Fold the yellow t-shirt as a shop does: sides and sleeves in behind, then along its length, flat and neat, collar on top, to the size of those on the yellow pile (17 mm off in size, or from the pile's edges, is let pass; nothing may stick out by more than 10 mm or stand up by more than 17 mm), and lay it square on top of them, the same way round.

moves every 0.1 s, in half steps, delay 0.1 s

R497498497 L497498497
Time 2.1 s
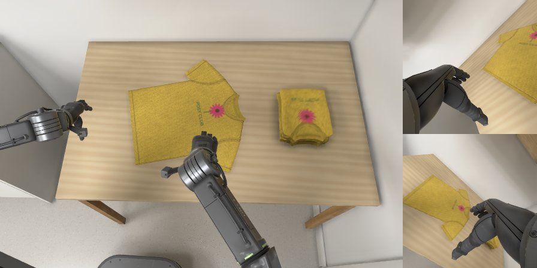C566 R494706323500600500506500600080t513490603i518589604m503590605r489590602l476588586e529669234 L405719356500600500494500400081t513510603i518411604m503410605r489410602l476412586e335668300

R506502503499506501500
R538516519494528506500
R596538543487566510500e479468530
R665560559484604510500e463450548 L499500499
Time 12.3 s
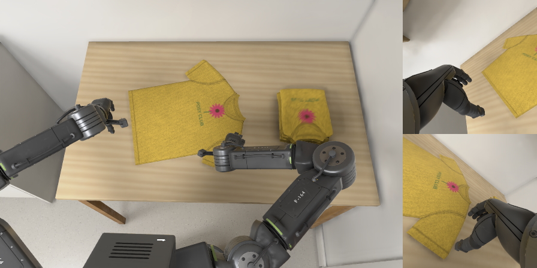C566 R516764350500600500534500594054t513505605i518572606m503573605r490573602l477575591e576690310 L428714355499600500513500401055t513495605i518428606m503427605r490427602l477425591e375660281

R499514496t501515499i500492499m500495499r500495500l500495500 L509560494500532500500t500485499i500507499m500505499r500505500l500505500
R499514496t500504500i500497500m500496500 L510562493500532500500t500496500i500503500m500504500
R499514496t500512499i500494500m500495500l500498500 L510566493500534500500t500490499i500506500m500505500e487536507
R499516496t499497500i500501500m500498500 L510568493501536499500t500503500i500499500m500501500e487538507
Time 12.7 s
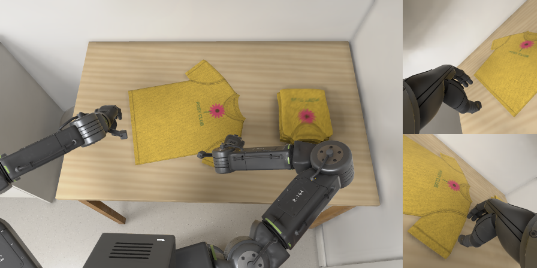C566 R516767350500600500534500594040t513514604i518567605m503568605r490569602l477570591e575691310 L429725355499600500494500400041t513486604i518433605m503432605r490431602l477430591e372666282

R499516496 L510570493501538499500i500499500
R499516496 L510572493499538499500
R499516496t500497500 L511572494500538500500
R499518496 L510574496501538499500
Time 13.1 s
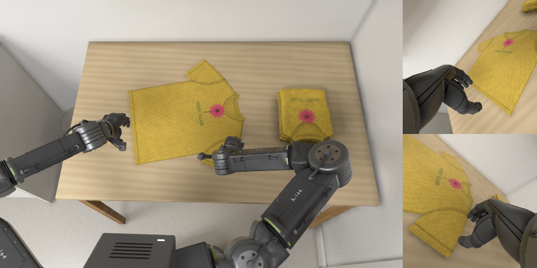C566 R516770350500600500534500594044t512511604i518568605m503568605r490569602l477570591e574692311 L431737354499600500472499404045t513489604i518432605m503431605r490432602l477430591e370673283

R500518494 L511574494501538499500
R499516496 L511574494501538499500e500546514
R499516496 L511574494500538500500e504544516
R499516496 L511574494500538500500e507542516
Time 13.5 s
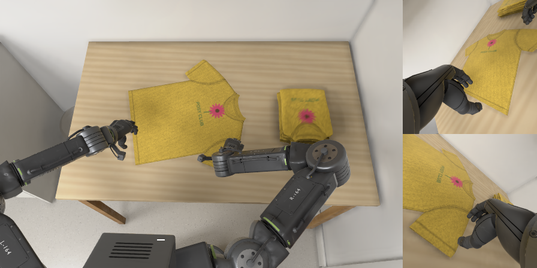C566 R516773349500600500534500594044t512511604i518568605m503568605r490569602l477570591e574693312 L433750354499600500451500413045t513489604i518432605m503431605r490432602l477430591e370681285

R499516496 L510572493500538500500e506548514
R499516496 L510570493501536499500e510546516
R497516494 L510568493501536499500
R497516494 L511566494501534499500
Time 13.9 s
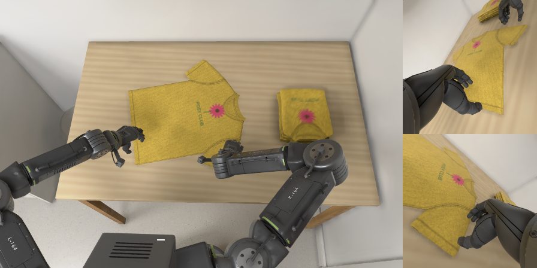C566 R516776349500600500534500594044t512511604i518568605m503568605r490569602l477570591e573695313 L435762353500600500434500425045t513489604i518432605m503431605r490432602l477430591e371688288

R499514496e490500510 L510562496501534499500
R499512496 L510560496500532500500
R499512496 L509558494500530500500
R499512496 L509554494500528500500
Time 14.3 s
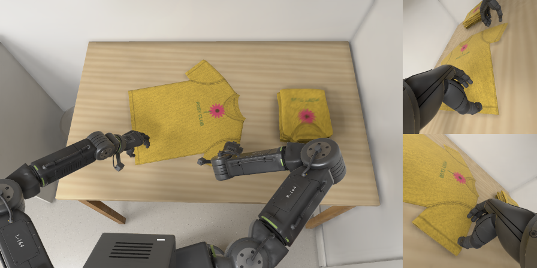C566 R516779349500600500534500594044t512511604i518568605m503568605r490569602l477570591e571695314 L437772353500600500421499439045t513489604i518432605m503431605r490432602l477430591e373698289

R500510497 L506550494501526499500
R500508497 L506544494501522499500
L504528496501516499500
R497502497
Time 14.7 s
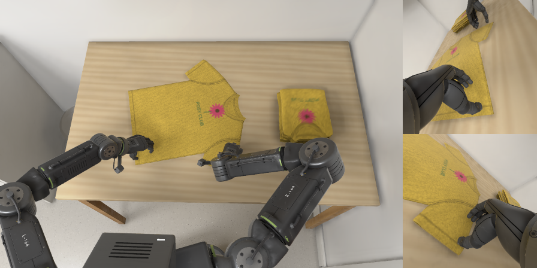C566 R516780348500600500534500594044t512511604i518568605m503568605r490569602l477570591e571696314 L438780353500600500413500450045t513489604i518432605m503431605r490432602l477430591e374706290

L500504497
hold
hold
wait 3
L499496496
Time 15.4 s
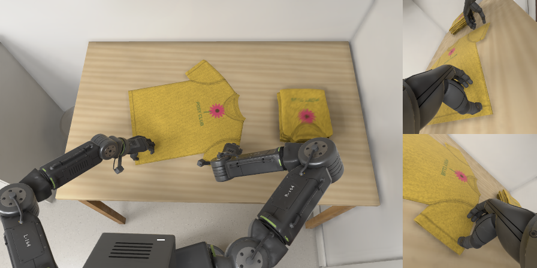C566 R516781348500600500534500594044t512511604i518568605m503568605r490569602l477570591e571696314 L438781352500600500413500451045t513489604i518432605m503431605r490432602l477430591e375707290

hold
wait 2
R501500499 L500500497
R501506499 L500508497
R500514497 L500516497
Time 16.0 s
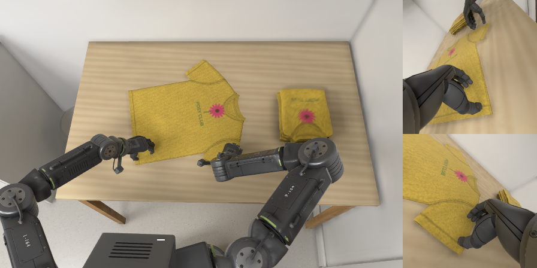C566 R516781348500600500534500594044t512511604i518568605m503568605r490569602l477570591e571696314 L438781352500600500413500451045t513489604i518432605m503431605r490432602l477430591e374707289

R499518499 L500520497
R499518499 L500518497
R499514499 L499514499
R500510497 L500510497
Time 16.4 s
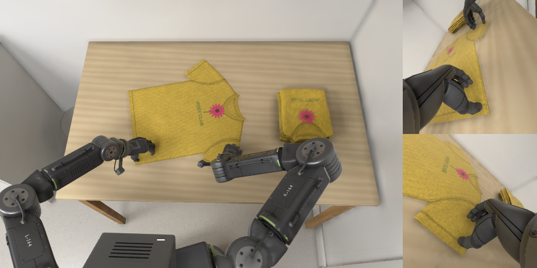C566 R516784349500600500534500594044t512511604i518568605m503568605r490569602l477570591e570698315 L438784352500600500413500451045t513489604i518432605m503431605r490432602l477430591e375710289

R499506496 L500508497
R500504497 L499506496
R500504497 L499508496
R499504499499498499500
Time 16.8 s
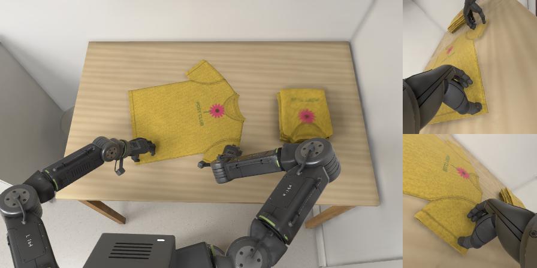C566 R516785348500600500534500594045t512511604i518568605m503568605r490569602l477570591e569698315 L438785352500600500413501451045t512489604i517432605m503431605r490432602l477430591e375710289

hold
R499502499m500501501 L499506499499500501500m500501501
R500502497500500500500 Lt501501500
hold
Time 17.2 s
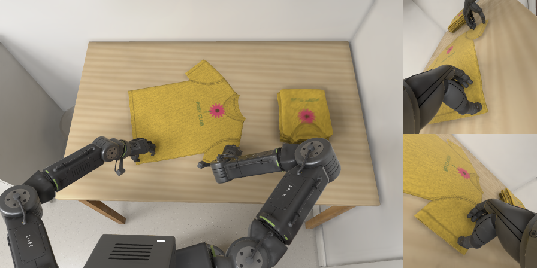C566 R516785348501600500533500594045t512511604i517569605m503568605r490569602l477570591e569698316 L439785352500600500413500451045t512489604i518432605m503432605r490432602l477430591e376710290

hold
Ri500499501
hold
Lm500500501
Lt501501501i500499500
Ri500498499
Rt500505500i500495499m500495500r500495500l500494500 Lt500495500i500505500m500505500r500505500l500507500
L497506497
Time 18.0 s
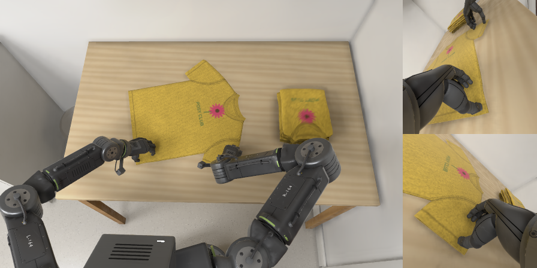C566 R516785348500600501534499594043t513511604i517567605m503567605r490567602l477568591e569698315 L439785352500600500413500451044t513489605i518433605m503433605r490433602l477432591e376710290

R499504499i500495500m500495500r500495500l500494500 Li500505500m500505500r500505500l500506500
Rt500504500i500495500m500495500r500495500l500494500 L497504497t500495500i500505500m500505500r500505500l500506500
Rt500504500m500495500r500495500l500494500 Li500505500m500505500r500505500l500506500
Rt500504500i500495500m500495500r500495500l500495500 Lt500495500i500505500m500505500r500505500l500505500
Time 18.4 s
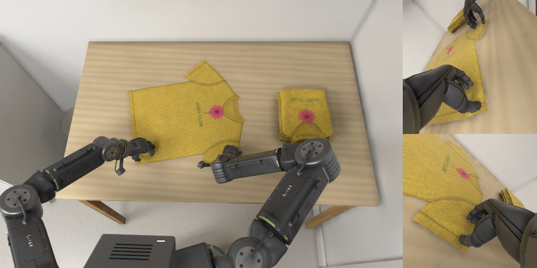C566 R516785348500600500534500594033t512515604i518562605m503561605r490561602l477560591e569698316 L439785352500600500413500451034t512485605i518439605m503439605r490440602l477441591e376710290

Rt500504500i500495500m500495500r500495500l500495500 L499506496t500495500i500506500m500505500r500505500l500505500
Rt501505500m500495500r500495500l500495500 Lt500495500i500506500m500505500r500505500l500505500
R501502499t501505500i500495500m500495500r500495500l500495500 Lt500494500i500506500m500505500r500505500l500504500
Rt501505500i500495500m500495500r500495500l500495500 L497506497t501494500i500506500m500505500r500505500l500504500
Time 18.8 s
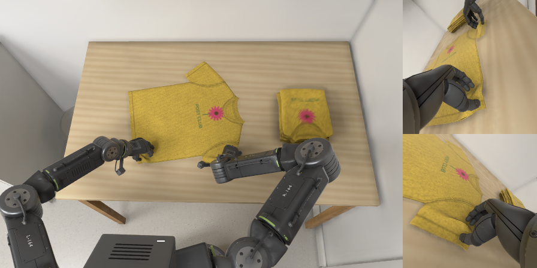C566 R516785348500600500533500594025t512518605i518558605m503556605r490555602l477555591e569698316 L439785352500600500413500451026t512482605i518444606m503443605r490445602l477446591e376710290

R501504499t500505500i500495500m500495500r500495500l500495500 Lt501494500i500506500m500505500r500505500l500504500
Rt500505500i500495500m500495500r500495500l500495500 Lt501494500i500507500m500505500r500505500l500504500
Rt500506500i500495500m500495500r500494500l500495500 L497504497t500493500i500507500m500505500r500505500l500504500
Rt500506500i500495500m500495500r500494500l500495500 L497506497t500493499i500508499m500506499r500506500l500504500
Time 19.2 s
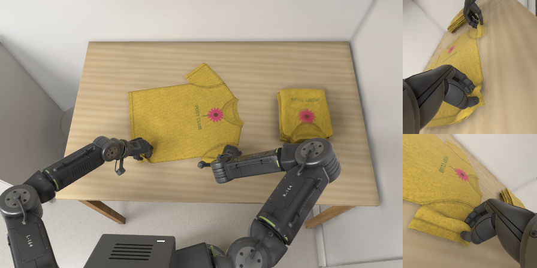C566 R516785348500600500533500594013t513524605i518551605m504549605r490548602l477548592e569698315 L439784352500600500413500451012t512474605i518450606m503449606r490452602l477452591e376710290

Rt500506500i500495500m500495500r500494500l500495500 Lt500493500i500509499m500506500r500506500l500504500
Rt500507500i500495500m500495500r500494500l500495500 Lt500494500i500508498m500505500r500506500l500504500
Rt500507499i500495500m500495500r500494500l501495500 Lt500494500i500502499m500505500r500506500l500505500
R501502499t500508499i500494499m500495500 Lt501492499m500506499l500505500
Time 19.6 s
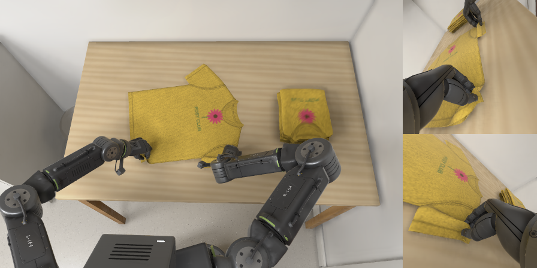C566 R516785348500600500533500594003t513528605i518545606m503544606r489540603l476541592e569698315 L439784352500600500413500451003t512470606i518455606m503455606r489459603l477457592e376710290

Ri500494499m500494500 L497506497t501496499m500506499r500503499
R500504497t500503499i500494498 Lt501489497i499506499m500503499
Rt500511497i499496498m500497498 Lt503476490i498513495m501506496
Rt502524491i498490496m501494496 Lt505465482i498519491m501509494
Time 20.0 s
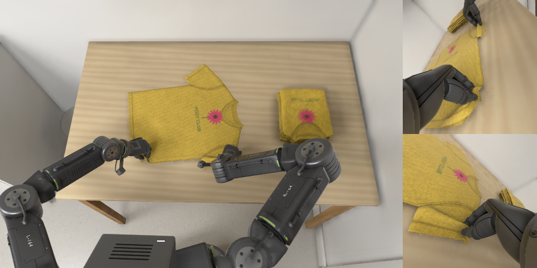C566 R516784349500600500534500594001t513528606i518542605m503541606r490538603l477539592e569698315 L439784352500600500413500451001t512469606i517455606m503456606r489461602l477460591e376710290

R500504497t504535483i498484492m501491494 L497504497t506462479i499521490m501511494
Rt505538480i499480491m501489494
L497506497
hold
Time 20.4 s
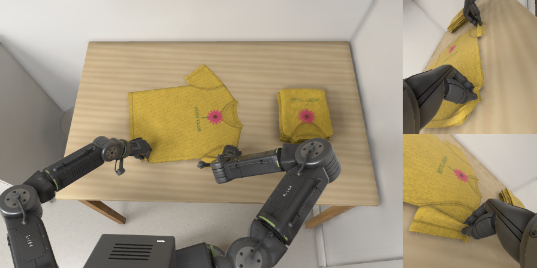C566 R516784348500600500533500594000t513530605i517543606m504541606r490538603l477539592e569698315 L438784352500600500413500451000t512468605i517455606m505456606r489461602l477460591e376710290

Ri499480490
hold
Rt505538479 L499504499
hold
L499506499
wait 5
R501506499
R501504499 L497504497
hold
L499506499
hold
hold
